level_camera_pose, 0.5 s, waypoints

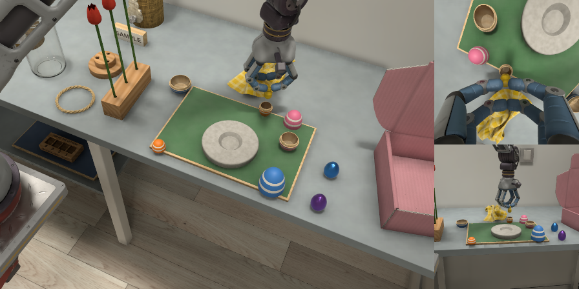R 148 679 736, 0 100 1, -100 0 -10, 6, tips 18 -12 131, 18 10 131, -18 6 129, -18 -6 129. Base. Camera 767, 3 78 63, 100 -4 0
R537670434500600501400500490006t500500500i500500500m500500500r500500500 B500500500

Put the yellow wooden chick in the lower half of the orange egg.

R537675433500600501400500490000t500504498i500493496m500497499r500503498
